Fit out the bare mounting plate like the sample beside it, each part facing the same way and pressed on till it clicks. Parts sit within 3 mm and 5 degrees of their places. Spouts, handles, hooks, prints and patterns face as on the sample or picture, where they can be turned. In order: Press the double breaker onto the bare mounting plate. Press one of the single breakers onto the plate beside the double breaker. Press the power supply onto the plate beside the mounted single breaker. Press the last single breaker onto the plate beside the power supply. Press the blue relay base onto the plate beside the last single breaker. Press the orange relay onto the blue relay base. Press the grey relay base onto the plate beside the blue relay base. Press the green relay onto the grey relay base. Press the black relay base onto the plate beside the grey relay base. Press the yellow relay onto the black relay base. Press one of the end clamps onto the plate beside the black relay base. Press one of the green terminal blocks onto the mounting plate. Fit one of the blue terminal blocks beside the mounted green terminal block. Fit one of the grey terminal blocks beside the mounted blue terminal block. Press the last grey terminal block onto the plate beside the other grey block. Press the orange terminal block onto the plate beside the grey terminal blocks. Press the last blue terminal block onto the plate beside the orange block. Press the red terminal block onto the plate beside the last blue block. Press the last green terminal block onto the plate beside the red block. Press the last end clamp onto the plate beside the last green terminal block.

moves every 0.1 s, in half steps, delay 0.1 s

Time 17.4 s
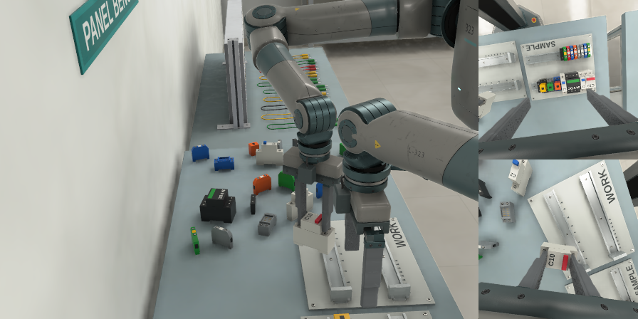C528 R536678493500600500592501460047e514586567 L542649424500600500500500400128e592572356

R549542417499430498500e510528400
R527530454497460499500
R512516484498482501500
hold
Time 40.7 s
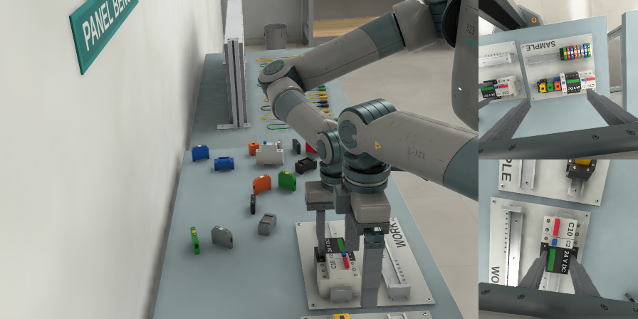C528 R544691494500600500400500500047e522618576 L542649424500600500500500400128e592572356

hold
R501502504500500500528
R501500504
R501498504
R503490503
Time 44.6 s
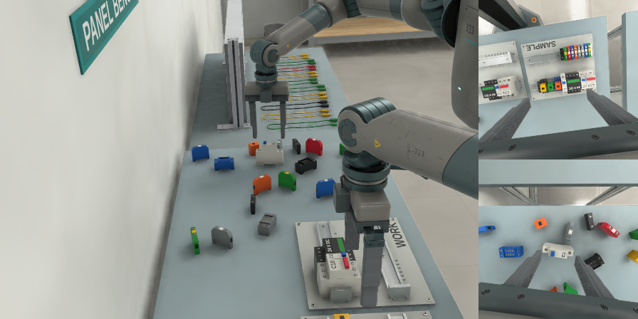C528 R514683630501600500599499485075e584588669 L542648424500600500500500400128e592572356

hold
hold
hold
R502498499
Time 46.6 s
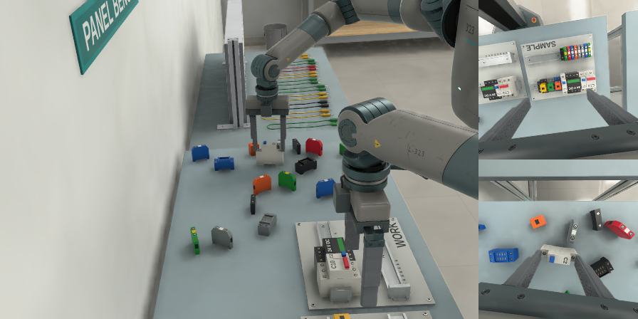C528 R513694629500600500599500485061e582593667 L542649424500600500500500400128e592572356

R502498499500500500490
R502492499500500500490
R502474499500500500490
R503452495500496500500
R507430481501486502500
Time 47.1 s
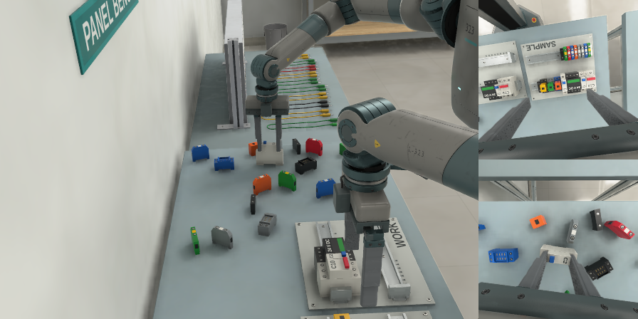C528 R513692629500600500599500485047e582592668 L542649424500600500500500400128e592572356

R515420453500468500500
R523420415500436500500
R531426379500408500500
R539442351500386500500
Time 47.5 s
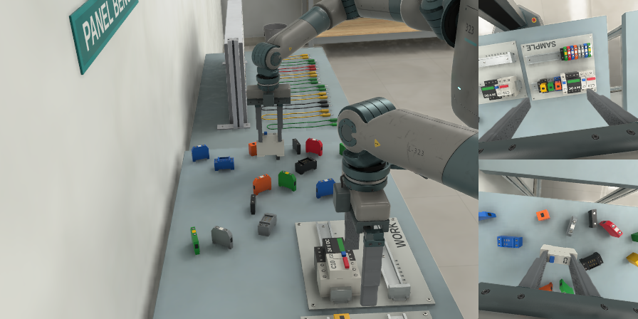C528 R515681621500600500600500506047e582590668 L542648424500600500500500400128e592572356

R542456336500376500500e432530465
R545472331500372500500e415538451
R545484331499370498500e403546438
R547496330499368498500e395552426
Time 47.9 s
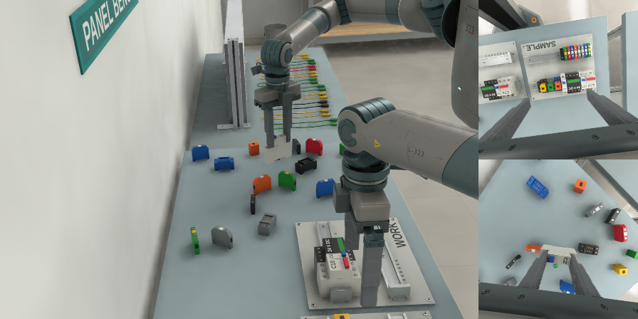C528 R521674595499600501574500568047e570595661 L542649424500600500500500400128e592572356

R547502330499368498500e391560413
R547508330500368500500e385558396
R544510329498370501500e385558381
R544514329498370501500e387552368
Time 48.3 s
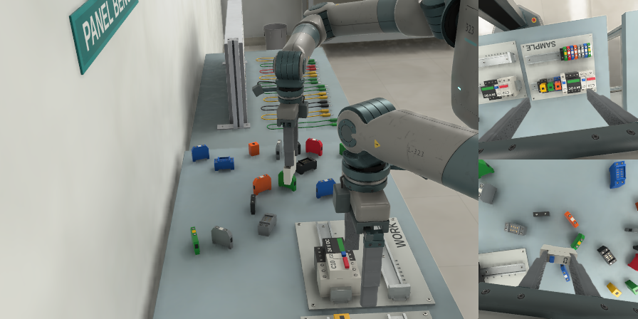C528 R527675572500600501518499598047e557602651 L542649424500600500500500400128e592572356

R545516331499370498500e391552354
R547518330500368500500e396542342
R547520330500368500500e405538331
R547520330498368501500e415528325
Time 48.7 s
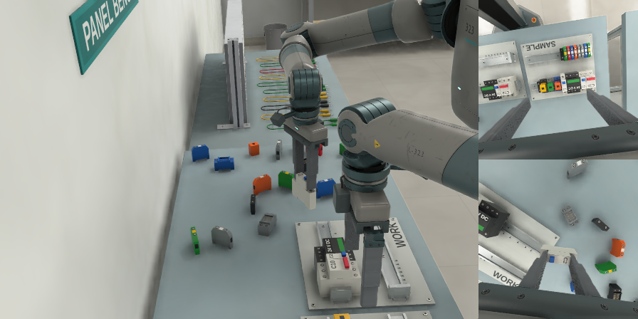C528 R535678541500600501440499580047e535612622 L542649424500600500500500400128e592572356

R545522337497374499500e429518329
R541524351497384499500e447516338
R534526376500402500500e463514363
R526526416498432501500e481512405
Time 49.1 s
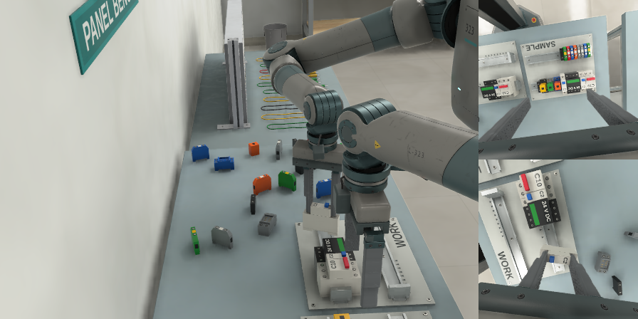C528 R541683515500600500403500523047e524615595 L542649424500600500500500400128e592572356

R515524453498462501500
R507514483498484501500
hold
hold
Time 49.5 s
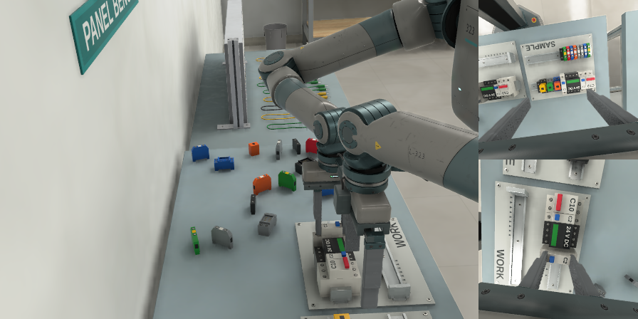C528 R543687506500600500400500500047e523617588 L542649424500600500500500400128e592572356

hold
hold
hold
hold
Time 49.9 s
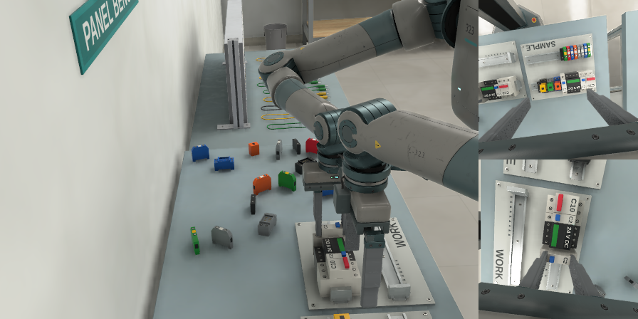C528 R543687506500600500400500500047e523617588 L542649424500600500500500400128e592572356

R501498504
R500498506
hold
hold
hold
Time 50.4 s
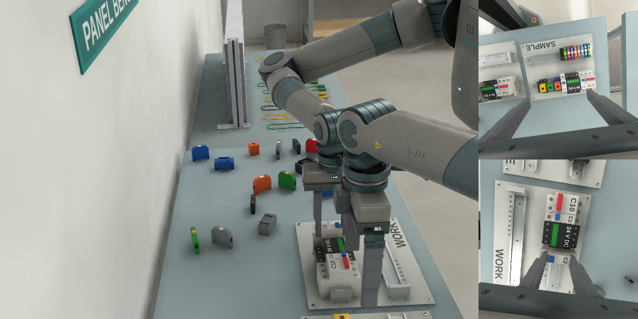C528 R543687507500600500400500500047e523617589 L542649424500600500500500400128e592572356

hold
R503504497
R504512492
R504518492
R505520494
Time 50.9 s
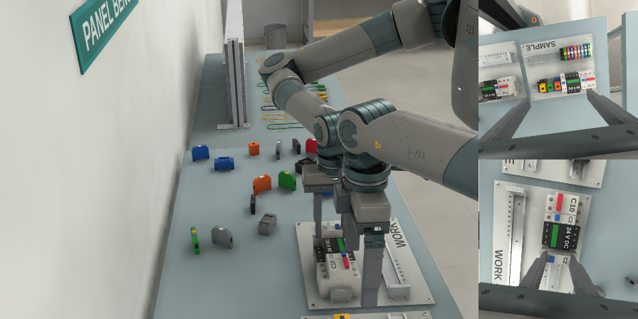C528 R543689506500600500400500500047e524618588 L542649424500600500500500400128e592572356

R503520497
R502524499
R501530502
R501538504
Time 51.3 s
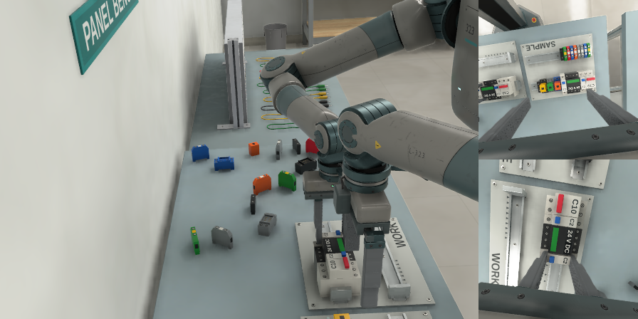C528 R544691505500600500400500500048e524620587 L542649424500600500500500400128e592572356

R501542504500500500500
R501538504
R502522506
R502506506
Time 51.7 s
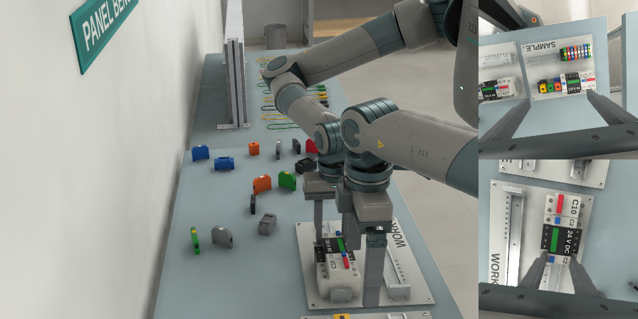C528 R544692505500600500400500500047e524620587 L543649424500600500500500400128e592572356

R502502506
hold
hold
hold
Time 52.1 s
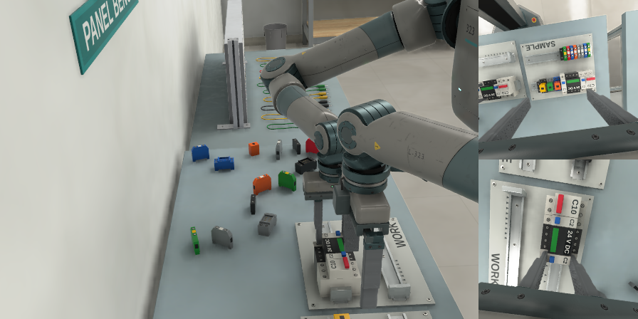C528 R544692505500600500400500500047e524620587 L542649424500600500500500400128e592572356

hold
hold
R502502506500500500528
R501500504
R501496504
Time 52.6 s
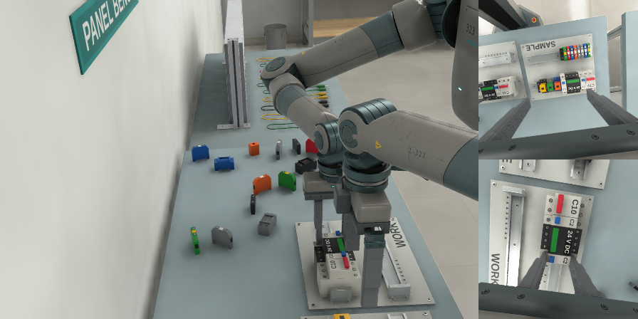C528 R544692505500600500400500500073e524620588 L542649424500600500500500400128e592572356

R503486501500500500500
R503462501
R501438502
R499428504
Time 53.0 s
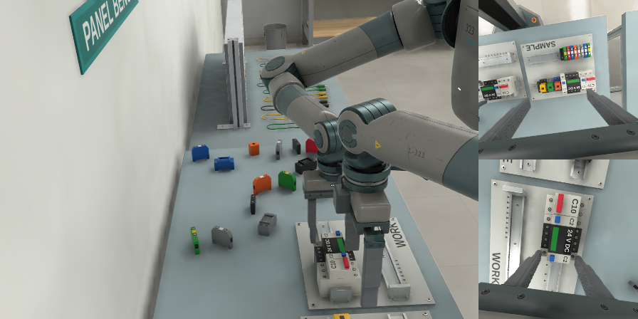C528 R544689505500600500400500500075e523618587 L542649424500600500500500400128e592572356

R497436511
R484458535
R468476565
R447494603
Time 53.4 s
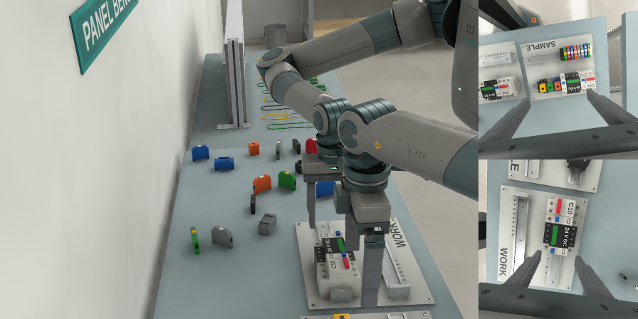C528 R542680507500600500400500500075e522612592 L542649424500600500500500400128e592572356

R430504631e535466644
R420510651e548460659
R416512659
R416514661
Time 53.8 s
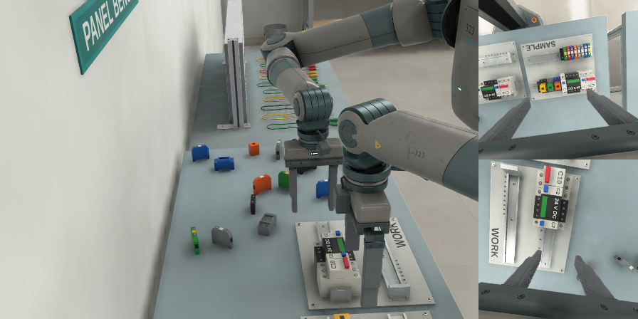C528 R531680527500600500400500500075e529607615 L542649424500600500500500400128e592572356

R416516661
R416518659
R414518659
R414518659e565466586
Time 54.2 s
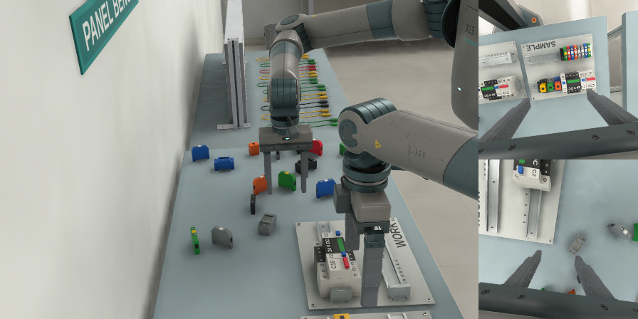C528 R517683553500600500400500500075e541602636 L542649424500600500500500400128e592572356

R414516659
R414516659501498502500
R414516659
R414518659
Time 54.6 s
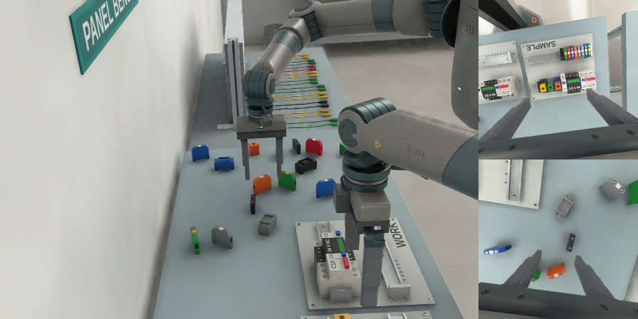C528 R503686578500600499400500499075e551597648 L542649424500600500500500400128e592572356

R416518659
R416520659
R415520657
R419522649e494500495
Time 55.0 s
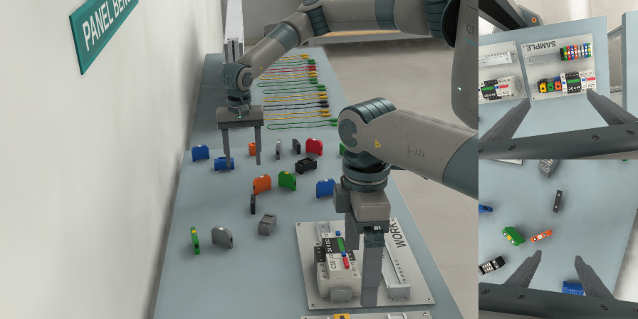C528 R490689604500600499400500499075e556596652 L542649424500600500500500400128e592572356

R428522636
R446520601
R466516565
R482510531
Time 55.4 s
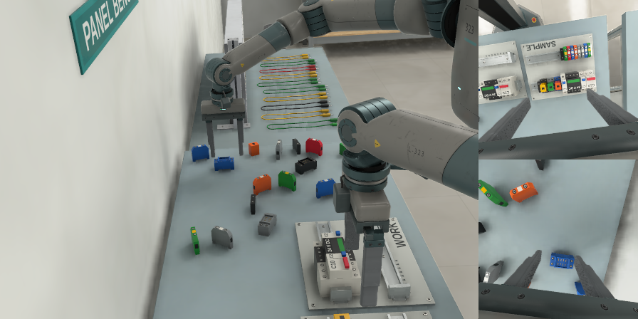C528 R479693625500600499400500499075e555597651 L542649424500600500500500400128e592572356

hold
hold
hold
hold
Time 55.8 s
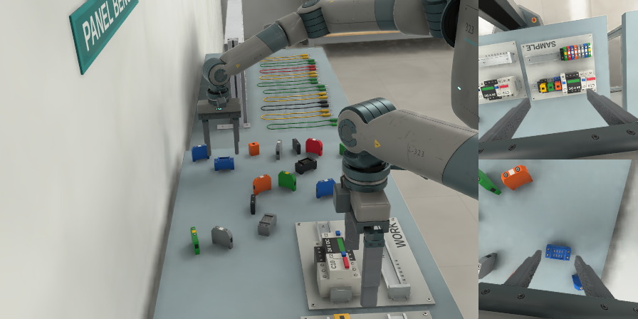C528 R477694628500600500400500499075e554597650 L542649424500600500500500400128e592572356

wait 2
R503498495
hold
R503498495
hold
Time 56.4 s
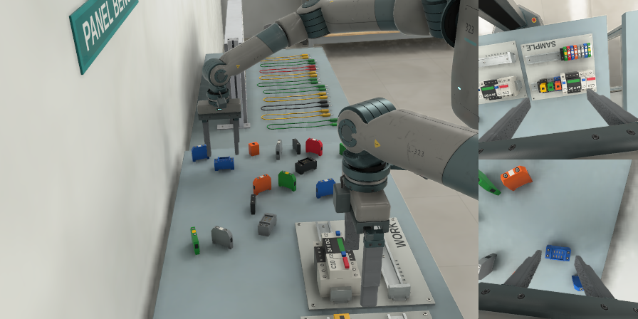C528 R477694627500600500400500499075e554597650 L542649424500600500500500400128e592572356

hold
hold
R504510499
R504526499500498500500
R504540501
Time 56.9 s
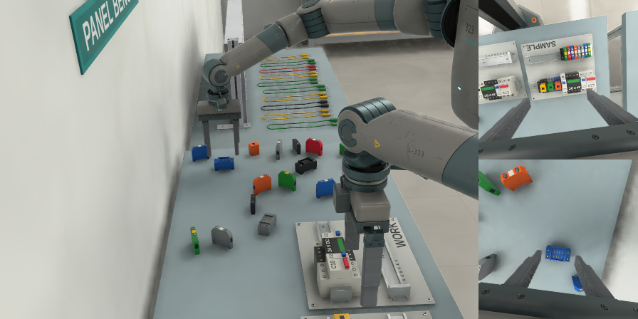C528 R477696627500600500400500499075e554598650 L542649424500600500500500400128e592572356

R502546499
R502542499
R502532499
R502518499500500500500
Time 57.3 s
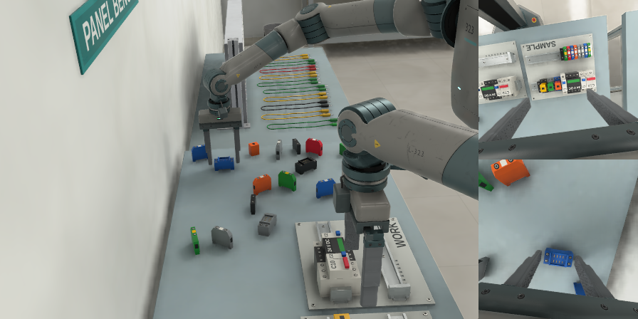C528 R477703627500600500400500498075e553601648 L542649424500600500500500400128e592572356

hold
hold
hold
hold
R502498499500500500460
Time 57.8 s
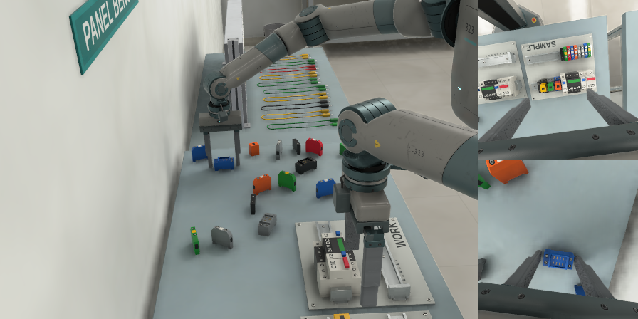C528 R477704627500600500400500498075e553602647 L542649424500600500500500400128e592572356

R502498499500500500460
R502498499500500500460
R502498499500500500490
R502490499500500500490
R502474499500500500490
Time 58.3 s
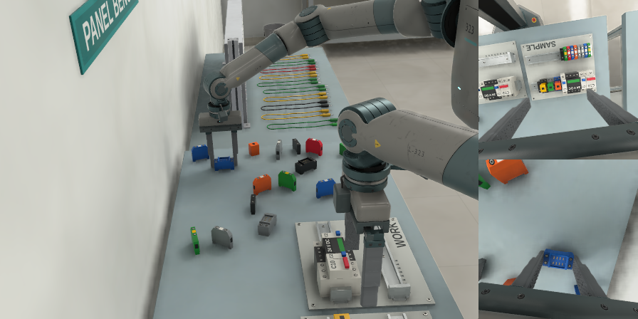C528 R477704627500600500400500498061e552602647 L542649424500600500500500400128e592572356

R508458491
R514444479
R532436448
R552432412
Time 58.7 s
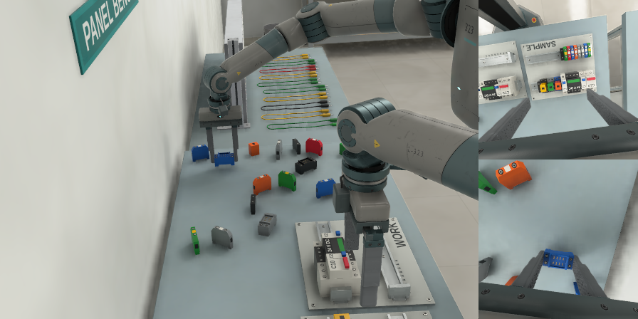C528 R479697625500600500400500498061e554598650 L542649424500600500500500400128e592572356

R573434378
R585438358
R592450347e490488495
R595464344499502498500e478494484
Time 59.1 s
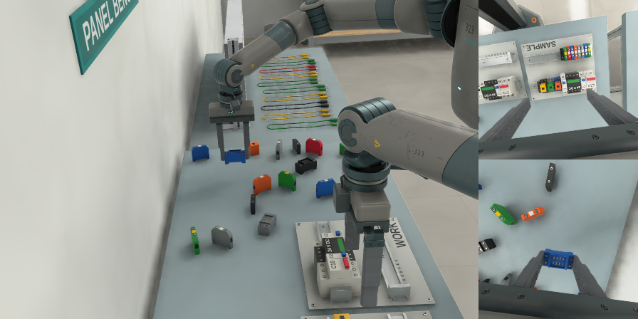C528 R490688604499600500400499498061e556595652 L542649424500600500500500400128e592572356

R595480342
R595492342
R595500342
R595506342
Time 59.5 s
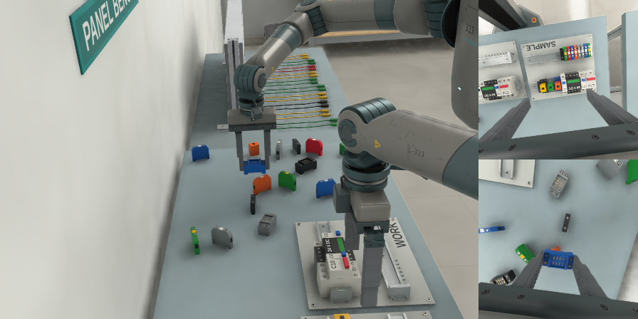C528 R505686579500600500400500499061e551597647 L542649424500600500500500400128e592572356

R595510344
R595514344e431544408
R595516344500500500500
R594518345
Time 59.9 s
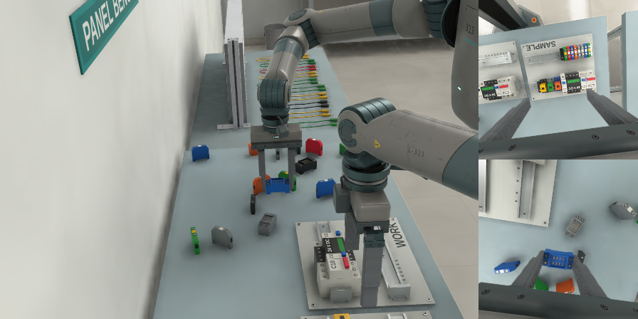C528 R519688554500600500400500499061e540604634 L542649424500600500500500400128e592572356

R594522345
R594524345
R592526347
R587528357
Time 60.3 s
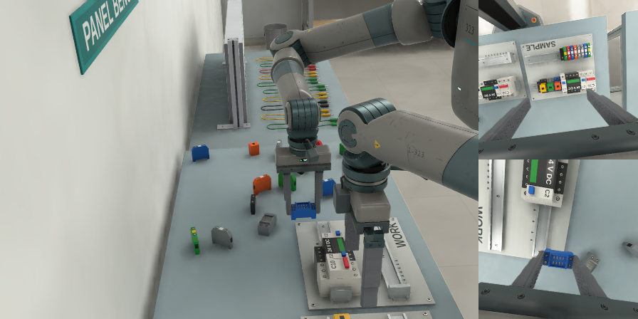C528 R532691532500600501400500499061e532612618 L542649424500600500500500400128e592572356

R572528383498502501500e477554375
R552530419
R529524453
hold
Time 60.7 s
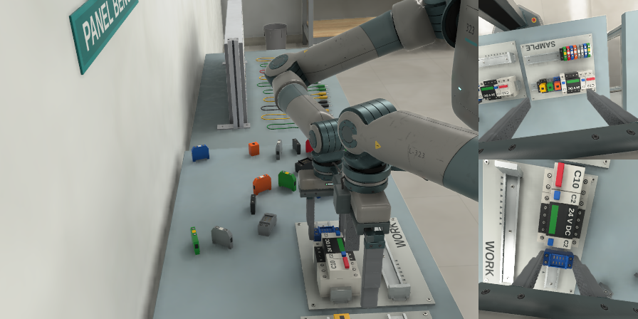C528 R543697512500600501400500500061e528623595 L542649424500600500500500400128e592572356

hold
hold
hold
hold
hold
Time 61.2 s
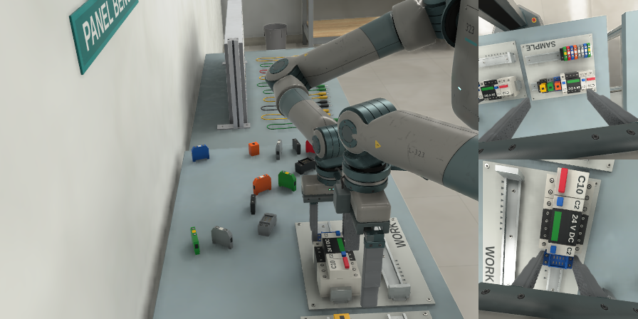C528 R544698511500600500400500500061e528623594 L542649424500600500500500400128e592572356

hold
R501498504
R502498506
R502498506
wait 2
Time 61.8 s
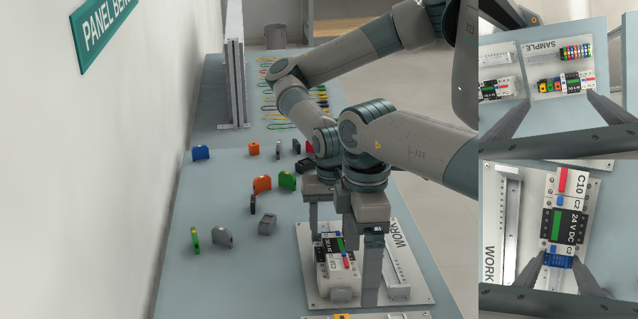C528 R544698512500600500400500500061e528623595 L542649424500600500500500400128e592572356

hold
R501496502498500501500
R501496502496500499500
R501494502494500500500
R501496502494500500500
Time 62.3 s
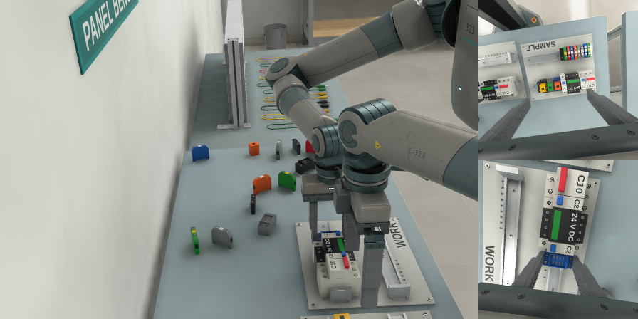C528 R543697512500600498400500500061e528623596 L542649424500600500500500400128e592572356

R501502496
R501512491
R503518489
R502520493
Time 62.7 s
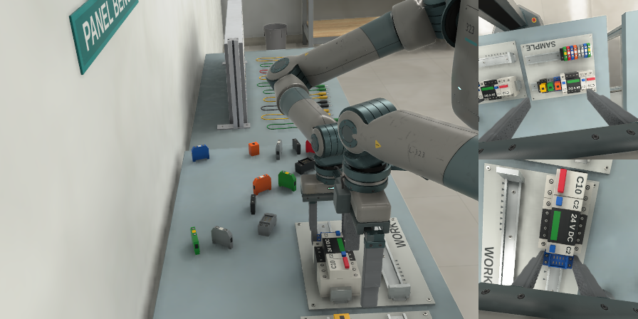C528 R543699511500600497400500500061e529624596 L542649424500600500500500400128e592572356

R501522497
R501524502
R503532503
R501540504
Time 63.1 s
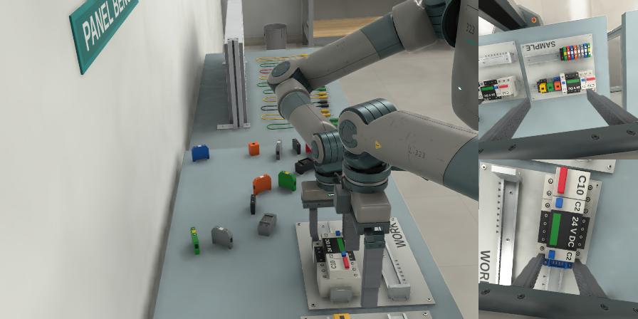C528 R544702510500600497400500500061e529626595 L542649424500600500500500400128e592572356

R500540506
R500538506
R500528506
R500518506
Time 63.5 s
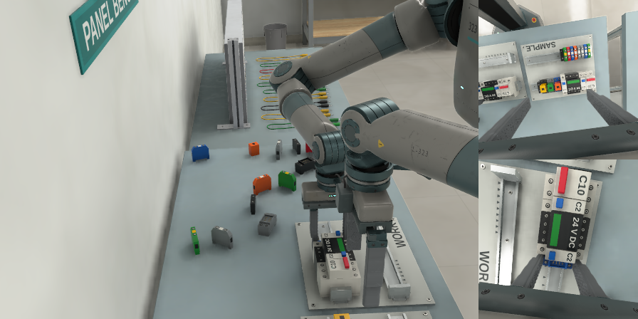C528 R544702510500600497400500500061e530626595 L543649424500600500500500400128e592572356

R500516506
hold
hold
hold
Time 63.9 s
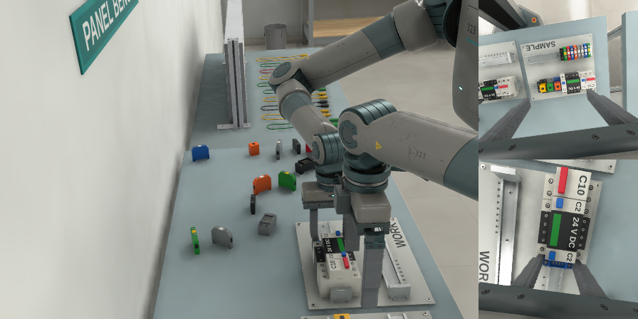C528 R544702510500600497400500500061e530626595 L542649424500600500500500400128e592572356

hold
hold
R499508504
R499502504
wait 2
